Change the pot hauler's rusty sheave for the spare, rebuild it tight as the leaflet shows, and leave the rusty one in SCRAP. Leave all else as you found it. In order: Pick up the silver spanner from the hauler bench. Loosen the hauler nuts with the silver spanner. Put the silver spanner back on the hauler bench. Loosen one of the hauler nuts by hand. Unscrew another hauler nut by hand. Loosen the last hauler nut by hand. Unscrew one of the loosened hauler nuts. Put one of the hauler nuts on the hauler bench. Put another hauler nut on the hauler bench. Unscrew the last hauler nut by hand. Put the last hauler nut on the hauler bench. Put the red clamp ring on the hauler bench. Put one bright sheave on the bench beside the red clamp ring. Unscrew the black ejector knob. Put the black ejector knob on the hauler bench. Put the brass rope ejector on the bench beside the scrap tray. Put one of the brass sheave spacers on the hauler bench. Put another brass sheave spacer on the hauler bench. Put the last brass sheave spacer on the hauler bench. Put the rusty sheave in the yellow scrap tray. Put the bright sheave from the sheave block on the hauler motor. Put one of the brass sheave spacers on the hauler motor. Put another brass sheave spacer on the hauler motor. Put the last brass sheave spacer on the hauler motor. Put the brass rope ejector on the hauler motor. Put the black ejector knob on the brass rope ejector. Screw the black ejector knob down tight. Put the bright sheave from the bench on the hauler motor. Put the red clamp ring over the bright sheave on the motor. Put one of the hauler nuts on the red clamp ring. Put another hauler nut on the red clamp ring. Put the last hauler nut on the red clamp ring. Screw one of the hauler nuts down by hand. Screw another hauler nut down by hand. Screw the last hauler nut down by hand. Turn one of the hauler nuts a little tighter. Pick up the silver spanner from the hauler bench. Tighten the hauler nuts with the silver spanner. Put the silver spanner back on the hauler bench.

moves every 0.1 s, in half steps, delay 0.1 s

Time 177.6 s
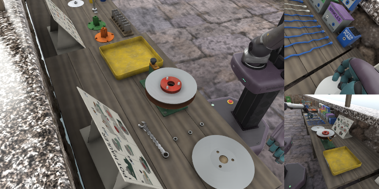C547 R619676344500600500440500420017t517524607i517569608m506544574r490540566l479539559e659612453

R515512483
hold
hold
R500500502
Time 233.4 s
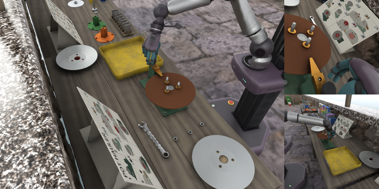C547 R516685485500600500459500409046t515516624i523578625m506577625r490541565l478539559e609616533

R498454498497526505500r500499501l501500501
R500458500497538505500
R502460502497546505500
R507466503497550505500
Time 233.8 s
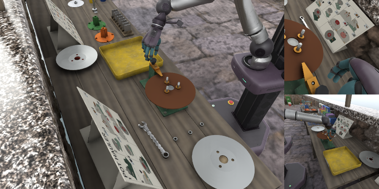C547 R516678484498600499444498417046t515516625i523578625m506577625r490540566l479539560e614611530

R511472506497552505500
R520480511497552505500
R527488516497552505500
R531494517497552505500
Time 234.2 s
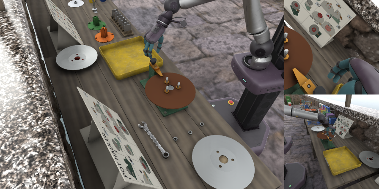C547 R518675486495600498424495435046t515516625i523578625m506577625r490540566l479539560e623604525

R534498519497552505500
R531502517497550505500
R527506516497546505500
R520510511496540503500
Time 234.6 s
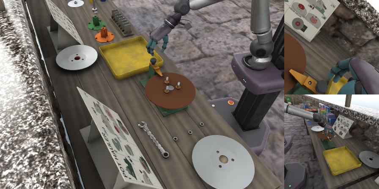C547 R522675488492600498409492458046t515516625i523578625m506577625r490540566l479539560e633598518

R513512506496532503500
R507510503498520502500
hold
R502502502500504500500
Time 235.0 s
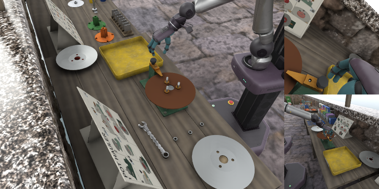C547 R524676489491600497405491471046t515516625i523578625m506577625r490540566l479539560e636597515

hold
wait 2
Rt501500500i500501501
Rt518509500i501512500m501506502r500500502
Rt544530491i502532495m500522504r499502521l500499507
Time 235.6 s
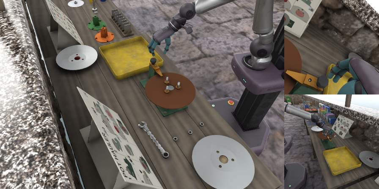C547 R524677489491600497404491472046t516517625i523579626m506577625r490540566l479539560e636597515

Rt551551475i503554480m499553494r495532550l496509531
Rt532564460i502549474m498558484r493584542l486546543
Rt496561457m498548475r493600507l480575522
Rt484539471i500511490r497565485l484570494
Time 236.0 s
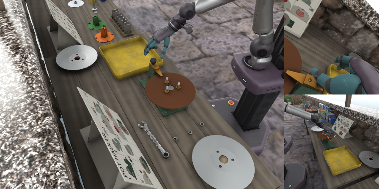C547 R524677489491600497404491472049t572565602i526631609m505628622r486574618l475550594e636597515

Rt492515487i500504496m500509491l491535485
Rt497501500i496489511m500492506r501500499l497509493
Rt498485510i490459527m499451522r502471515l500491506
Rt488471514i491426527m500408503r504427510l508459514
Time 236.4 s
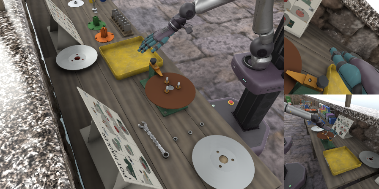C547 R524677489491600497404491472024t559601576i524635606m504644610r483636605l457617591e636597515

Rt477459508i496426514m502409464r506410472l518429493
Rt469459497i500448500m503447453r506437448l517437466
Rt476470493r503477459l505465459
Rt487484496i500492498m500497491r501497485l504492477
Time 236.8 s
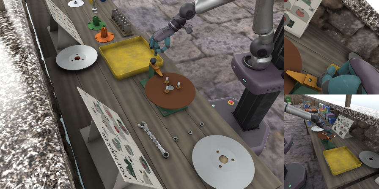C547 R524677489491600497404491472000t536562587i517558627m506545587r489542585l472546586e636597515

Rt495496497i501495499m500500494r500500494l503500491
R502504502t498498499i500498500m500500496l502500496
R503520504t498498499i500498499
R505538505500502500500t499499499l501500499
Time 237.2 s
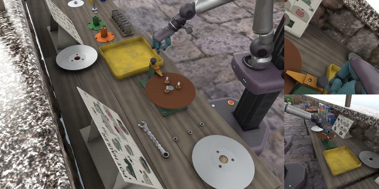C547 R524677489491600497404491472000t523546582i517549625m506544575r490540567l477539561e636597515

R505550505t499500499
R501550504
R484536503
R468518503
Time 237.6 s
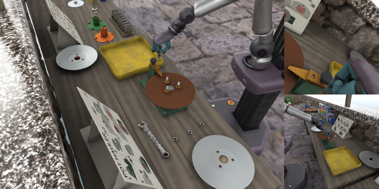C547 R524684489491600497404491473000t521544581i518546624m506544574r490540566l478538560e633598515

R459506507
R457500507
R460498501500500500500i500502501
R461496488t500501500
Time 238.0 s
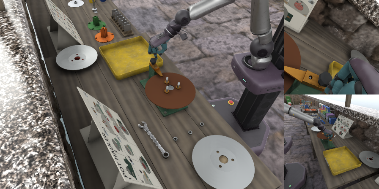C547 R518686491492600498404491473000t521543581i518543623m506544574r490540566l478538560e627600516

R471498471
R483498460i499505502
R499498449i499506502
R517500448i499504501
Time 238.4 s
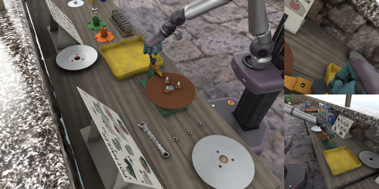C547 R513685488491600498404491473000t521544580i517549625m506544574r490540566l478538560e623602514

R531500458
R540500473
R543500493i500497499
R541500511
